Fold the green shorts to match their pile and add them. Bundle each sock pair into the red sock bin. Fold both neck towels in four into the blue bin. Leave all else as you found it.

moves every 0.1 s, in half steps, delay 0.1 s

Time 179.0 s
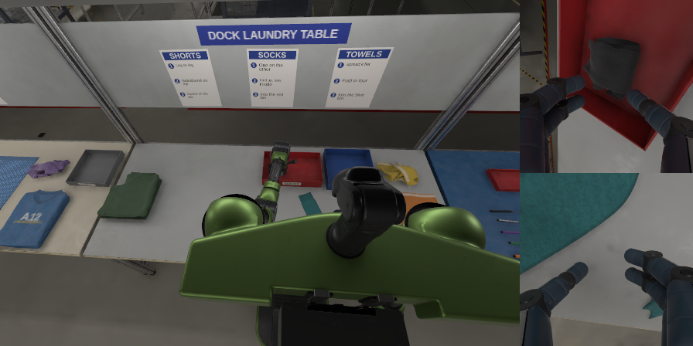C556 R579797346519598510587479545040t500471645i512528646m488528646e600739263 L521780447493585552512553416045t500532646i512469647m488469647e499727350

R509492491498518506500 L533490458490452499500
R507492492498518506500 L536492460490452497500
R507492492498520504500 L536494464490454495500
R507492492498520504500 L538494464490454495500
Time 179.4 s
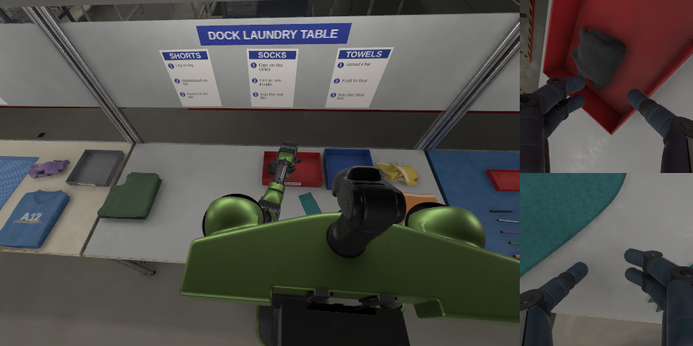C556 R580796345516598507592482536040t500471645i512528646m488528646e598738261 L526779441481588544534548419045t500532646i512469647m488469647e502727349

R509492491498518504500 L538496464488454493500
R509492489498518506500 L540496461490454493500
R509492489498518506500 L540498461490454493500
R507492490498518506500 L542498461489454491500
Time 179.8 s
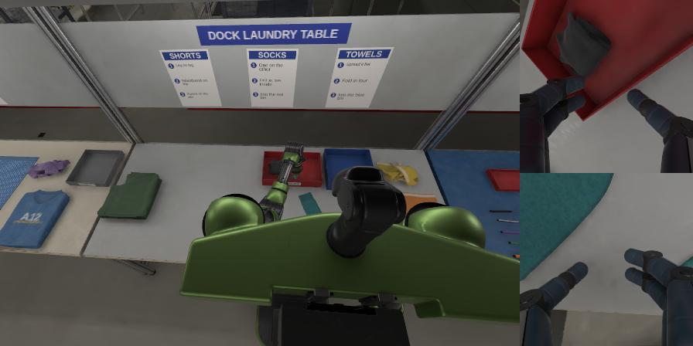C556 R582795343514599504596485526040t500471645i512528646m488528646e597738259 L532778435474591533556542429045t500532646i512469647m488469647e505726349

R509492491498518504500 L544500461489454491500
R507494492498518504500 L544500461491454489500
R509494491498520506500 L548502461491456489500
R507494492498520506500 L548504461491456487500
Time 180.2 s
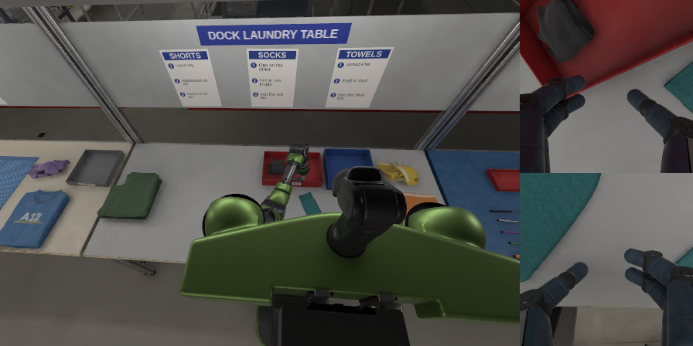C556 R583794342511599502598488516040t500471645i512528646m488528646e595737257 L539779428472594520575535444045t500532646i512469647m488469647e506726348

R509492491500518506500 L549506459493456486500
R507492490500518506500 L549508459493456486500
R509492489500518504500 L551508459493456484500
R509492489500518504500 L554508461495454484500
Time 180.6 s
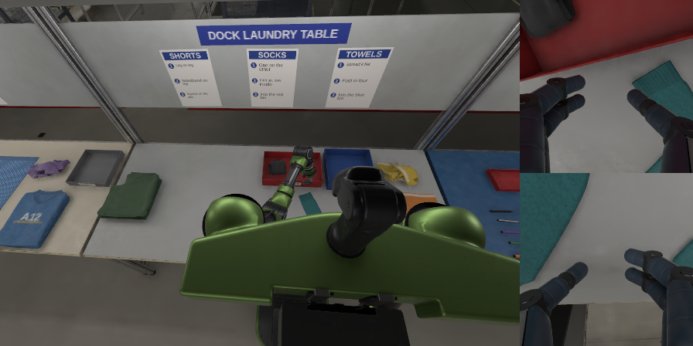C556 R585793341508600500600492505040t500471645i512528646m488528646e592736255 L548780422475596510589527463045t500532646i512469647m488469647e508728346

R507492492500518504500 L556510460495454482500
R507492492500518506500 L558512460497456482500
R507492492500518506500 L558514460497456482500
R509492491500520506500 L560514462499456480500
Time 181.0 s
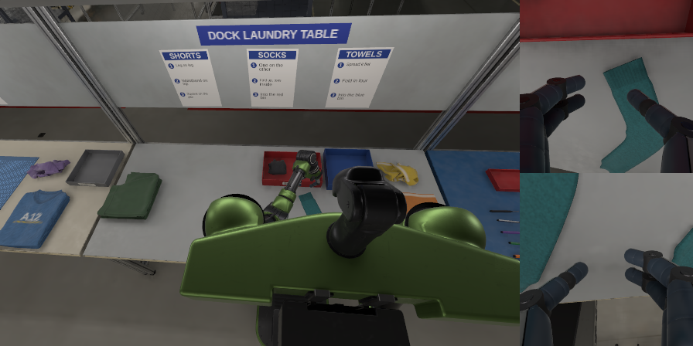C556 R586791339505600500600495495040t500471645i512528646m488528646e589735253 L557782415483598502598517487045t500532646i512469647m488469647e508730341

R507492490500520506500 L562518460501456480500
R507492490500518506500 L562518460503456480500
R507492490500518506500 L564518460503458480500
R509492491500518504500 L562518462503460480500
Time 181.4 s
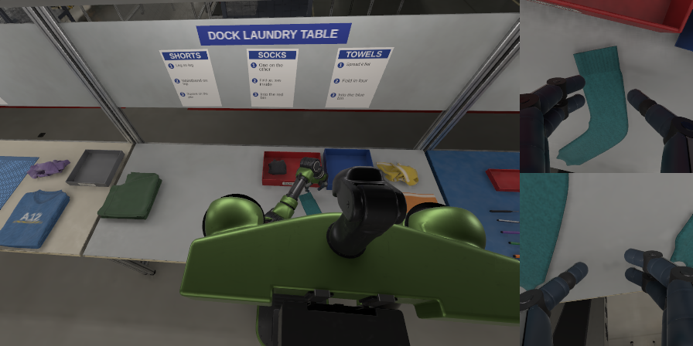C556 R588790338501600499599499484040t500471645i512528646m488528646e585734251 L568785409493600499599507511045t500532646i512469647m488469647e507733335

L544514471503472486500
L525508484501484492500
hold
hold
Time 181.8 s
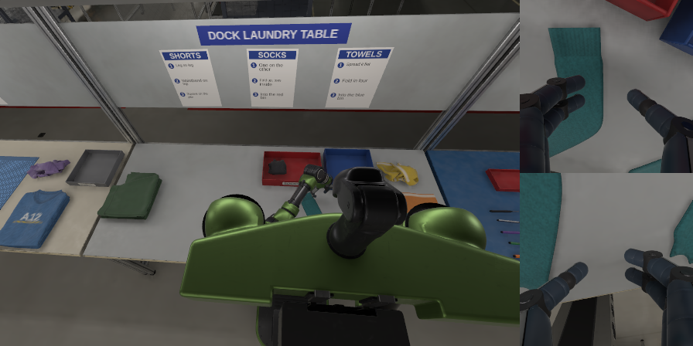C556 R589790338500600499598500479040t500471645i512528646m488528646e584734251 L574787406499600499597501524045t500532646i512469647m488469647e507735331

hold
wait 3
R496500496 L496498498
hold
hold
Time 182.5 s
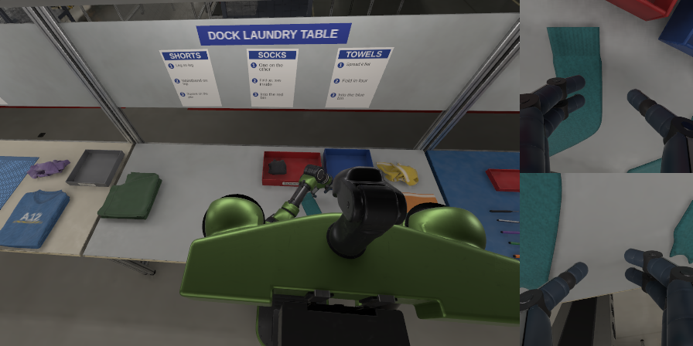C556 R589790337500600499598500479040t500471645i512528646m488528646e584733250 L574787406500600499597501524045t500532646i512469647m488469647e507735331

hold
hold
B500497500
B500486500
B500472499
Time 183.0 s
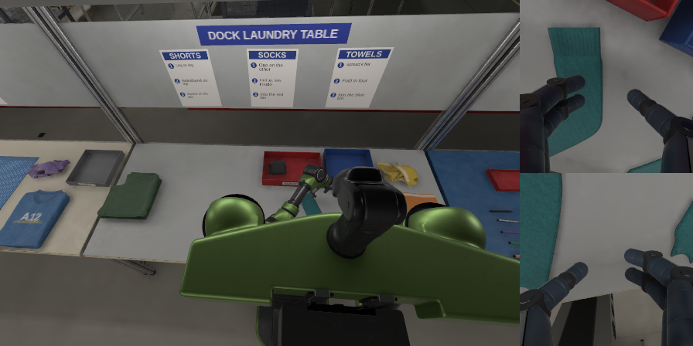C556 R589790337501600499598499479040t500471645i512528646m488528646e586733250 L574787406500600499597500524045t500532646i512469647m488469647e509735331

B501459499
B501450498
B500444498
B500444498
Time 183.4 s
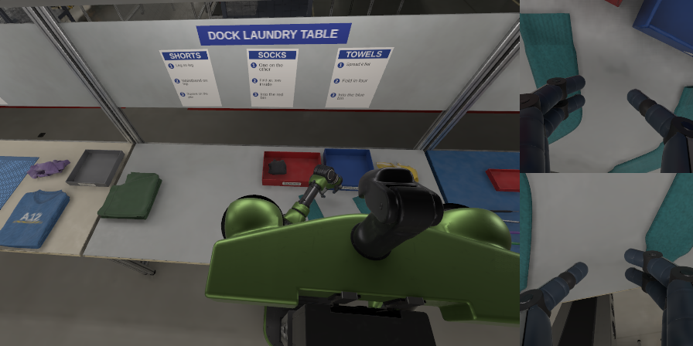C556 R607790336500600499598499478040t500471645i512528646m488528646e605733249 L593787405500600499597501523045t500532646i512469647m488469647e529735330

B501450499
B501460499
B500474499
B500488499
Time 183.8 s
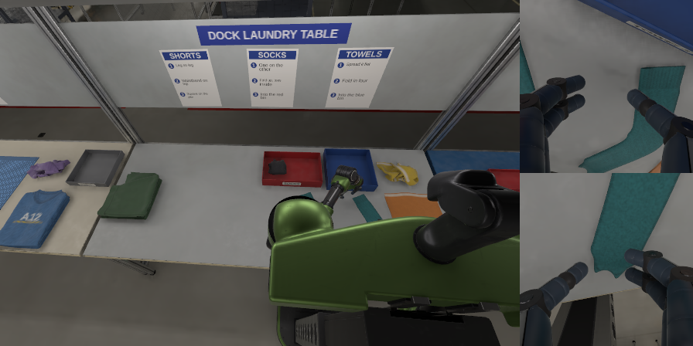C556 R628790335500600499598500478040t500471645i512528646m488528646e623733247 L614787403499600499597501523045t500532646i512469647m488469647e546735329

hold
hold
hold
hold
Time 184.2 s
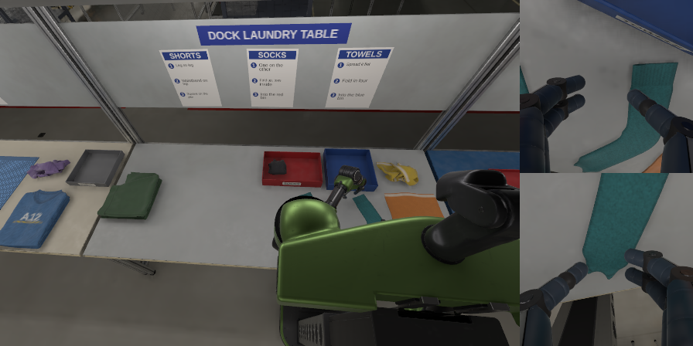C556 R628790335501600499598499478040t500471645i512528646m488528646e624733247 L613787403500600499597500523045t500532646i512469647m488469647e547735329

hold
hold
hold
hold
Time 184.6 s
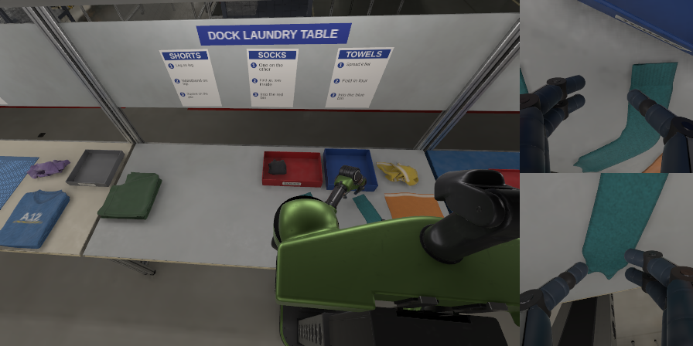C556 R629790335500600499598500478040t500471645i512528646m488528646e623733248 L615787403499600499597501523045t500532646i512469647m488469647e547735329

hold
R498512498t500502500i500499500m500499500 L526502496500498500500t500495500i500505500m500505500
R500526496t500508498i500494499m500494499 L554504494500496500500
R500536496t500503500i500498500m500498500 L576512492502494500500i500505500m500505500
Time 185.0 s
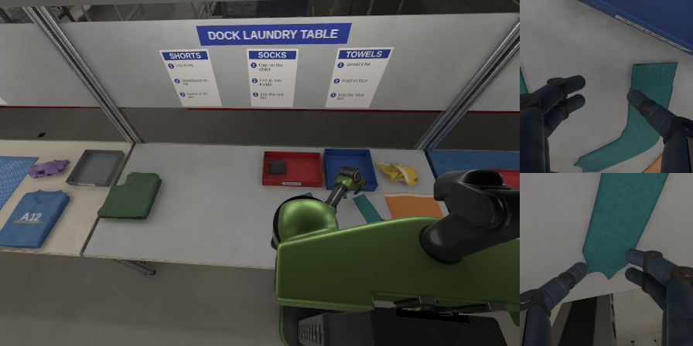C556 R628791334500600499598499478038t500472645i512527646m488527646e623733248 L616787403500600499597501523041t500529646i512471647m488471647e549734330

R502540496t500509498i500493499m500493499 L581520490502494500500t500494498i500504499m500504499
R500540496t500498501i500501501m500501501 L579528490t500499500i500501500m500501500
R500542496502498500500 L572538491502496498500
R498540496 L560550494
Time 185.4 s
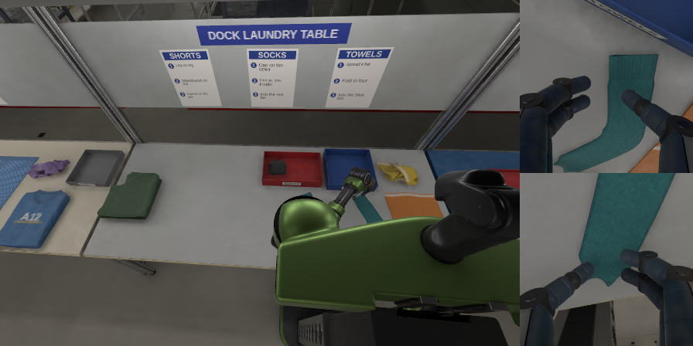C556 R629797334500600499598500478029t500477645i512523646m488523646e623733248 L629791402499600500597501526033t500525645i512475646m488475646e556730333

R498542496m500501500 L550562494
R498540496 L534572496
R498538496 L522574496
R500528496 L510554497
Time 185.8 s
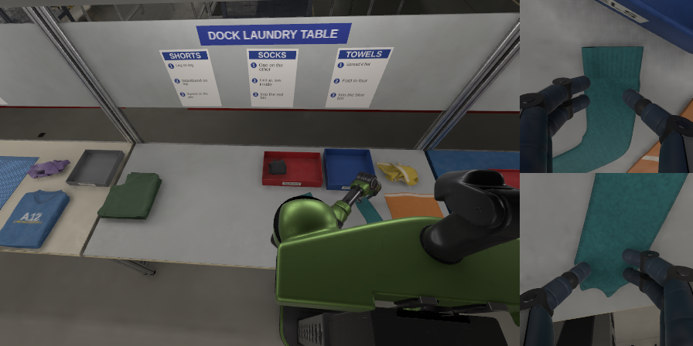C556 R629804334500600500598500479034t500474645i512525647m488525647e623734248 L637801401500600500596500527035t500526646i512475646m488475646e562726336

L504530498
hold
hold
hold
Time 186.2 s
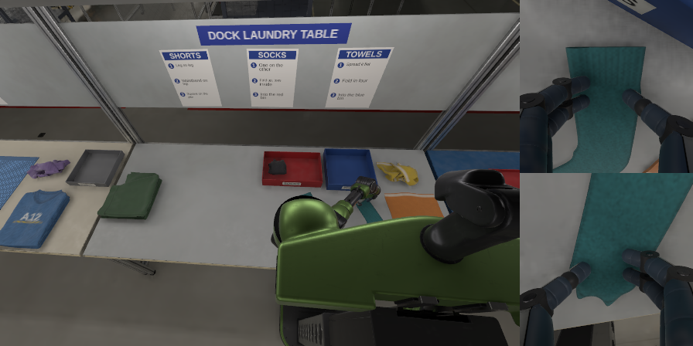C556 R629807334500600500598500479034t500474645i512525647m488525647e623734248 L638807401500600500596500527035t500526646i512475646m488475646e564724337

hold
L498500498
R498502498 L498502498
R498504498 L498504498
R498506498 L498506498
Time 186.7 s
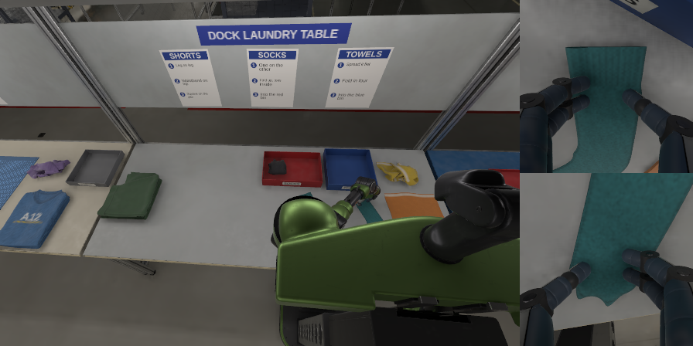C556 R629807333500600500598500479034t500474645i512525647m488525647e623734248 L638808401500600500596500527035t500526646i512475646m488475646e564724337

L498506498
R498506498 L498506498
L498506498
R498506500 L498506498
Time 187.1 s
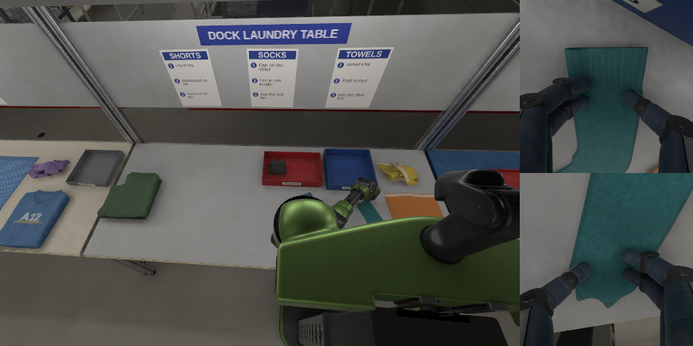C556 R629808333500600500598500479034t500474645i512525647m488525647e623734248 L638808401500600500596500527034t500526646i512475646m488475646e564724338

R498506500
Rt500499500
hold
L498504498
hold
Li500501501
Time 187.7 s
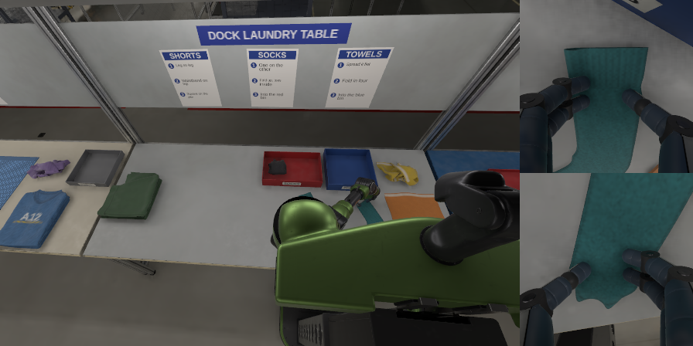C556 R629808334501600500598499479034t500474645i512525647m488525646e623734249 L638808401500600500596500527034t500526646i512475647m488475647e564724338

Lm500500501
Rt500498501 Lt500501500
hold
Rt500503501i500495500m500496501 Lt500495500i500506500m500505500
Rt500504500m500495500
R500504498t500505500i500495500 Lt500495500i500506500m500505500
R500504498t500505500i500495500m500495500 Lt500495500i500505500m500505500
Rt500505500i500495500m500495500 Lt500495500i500505500m500505500
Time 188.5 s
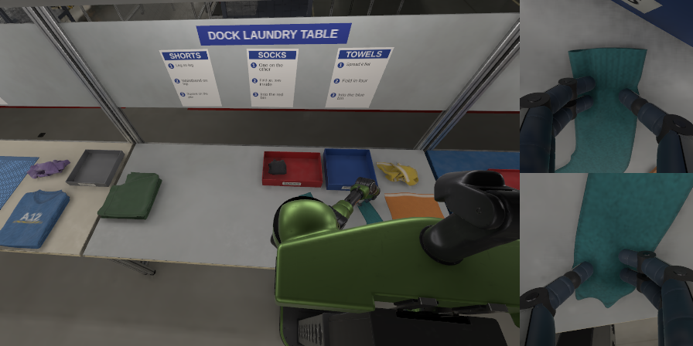C556 R629808334500600500598500479025t500478645i512521646m488521646e623734249 L638808401500600500596500527024t500521645i512481647m488480646e564724338

Rt500505500i500495500 Lt500495500i500505500m500505500
Rt500505500i500495500m500495500 Lt500495500i500505500m500505500
Rt500504500i500496500m500496500 Lt500495500i500505500m500504500
Rt500504500i500496500m500496500 Lt500495500i500505500m500504500
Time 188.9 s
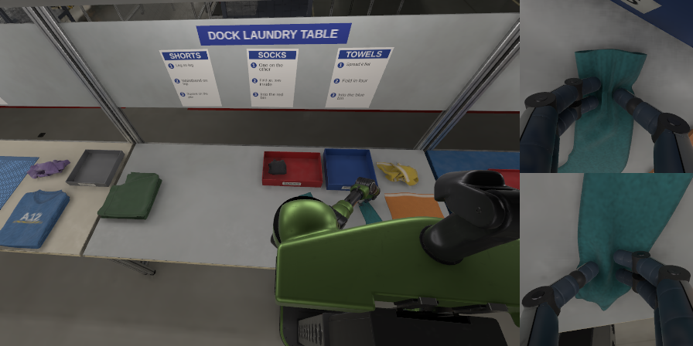C556 R629808334500600500598500479014t500484645i512515646m488515646e623734249 L638808401500600500596500527012t500515645i512487646m488486646e564724338

Rt500504500i500496500m500496500 Lt500495500i500505500m500504500
Rt500504500i500496500m500496500 Lt500495500i500505500m500504500
Rt500504500i500496500m500496500 Lt500495500i500505500m500504500
Rt500504500i500496500m500496500 L498506496t500495500i500505500m500504500
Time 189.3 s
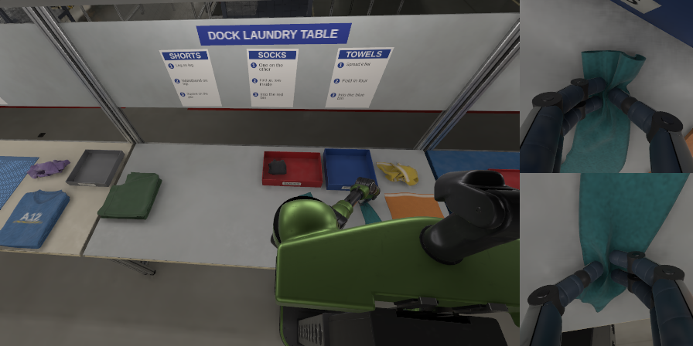C556 R629808334500600500598500479004t500489645i512511646m488511646e623734249 L638809401500600500596500527002t500510646i512492646m488490646e564724338

R498504498t500504501i500496501m500496501 Lt500494500i500505500m500504500
Rt500504501i500496501m500496501 Lt500499499i500506500m500505500
R500506498t500504500i500495500m500496500 L496506496i500501500m500506500
R500506498t500501500i500493500m500494500 Lm500507499
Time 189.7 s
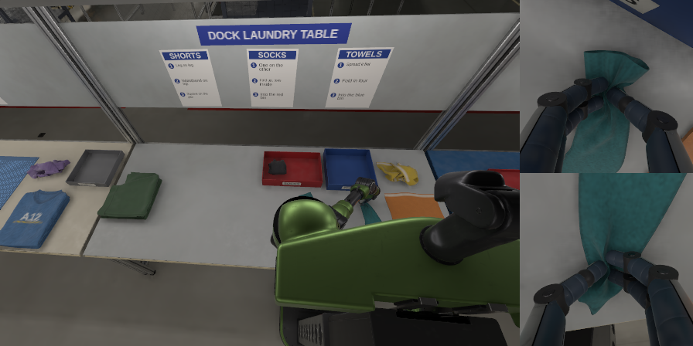C556 R629808334500600500598500479000t500492646i512508647m488507647e623734249 L639808401500600500596500527000t500510647i512494648m488491647e564724338

Ri500498499m500493499 L498506498i500500499m500507499
R500506498t500507497i500494497m500495497 L498504498t500491496i500507497m500505497
R500504498t500518492i500487494m500488494 Lt500482492i500514494m500511494
Rt500526486i500480490m500482490 Lt500474486i500520490m500518490
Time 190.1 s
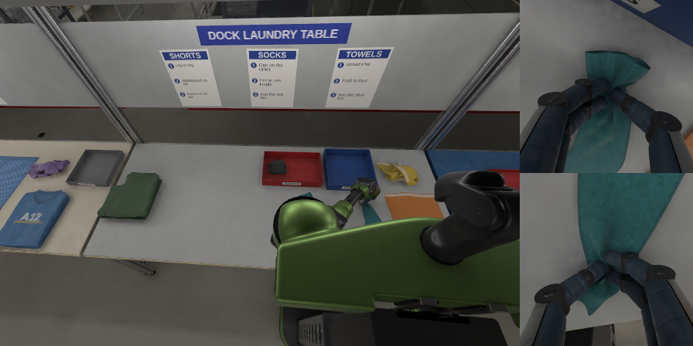C556 R629808334500600500598500479000t500492646i512506647m488505647e623734249 L638808401500600500596500527000t500510646i512496646m488494646e564724338

Rt500527484i500478489m500480489 L498504498t500474485i500520490m500519490
R498504498
Ri500479489
Li500519490
L498506496
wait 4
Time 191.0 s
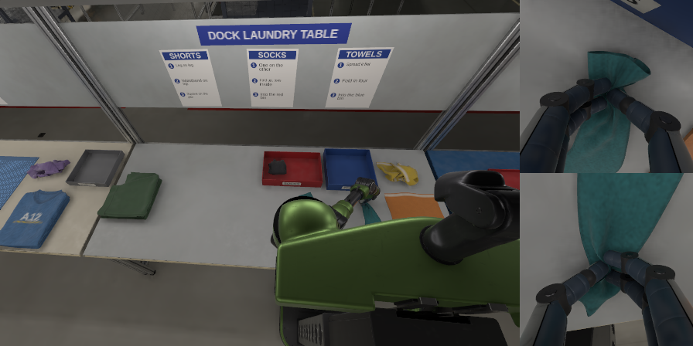C556 R629808334500600500598500479000t500494646i512506647m488504647e623734249 L638809401500600500596500527000t500509645i512496646m488495646e564724338

R500506498
hold
R500504498 L496504498
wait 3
R498474496 L496474496
R496444496 L494444496498498502500
R492418497 L492416497
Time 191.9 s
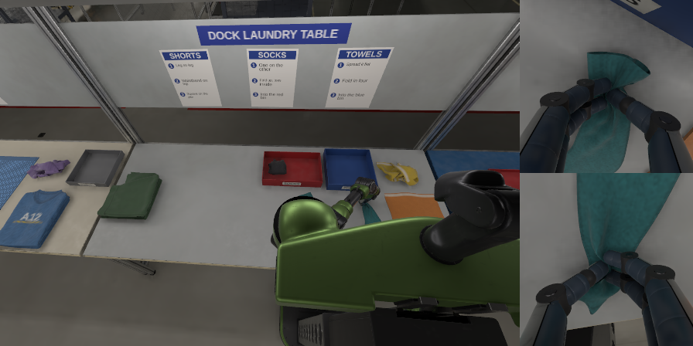C556 R629807334500600500598500479000t500494646i512506647m488504647e623734249 L638807401500600500596500527000t500509645i512497646m488495646e564724338

R486408497 L488406497
R478406498 L478404498
R474412500 L472412500
R478438500 L476436500
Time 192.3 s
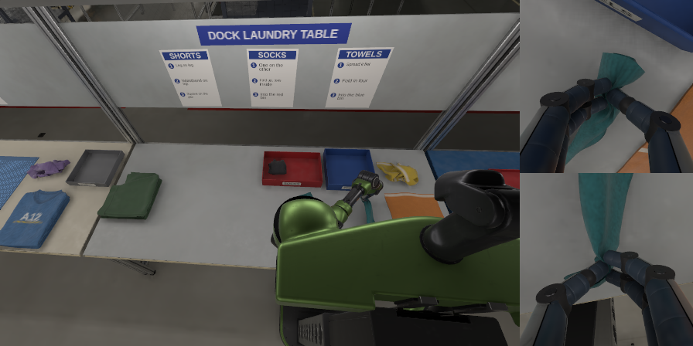C556 R626790334500600500598500479000t500494646i512506647m488504647e625732245 L636790401500600500596500528000t500509645i512497646m488495646e559728334

R486466499 L486466499
hold
hold
hold
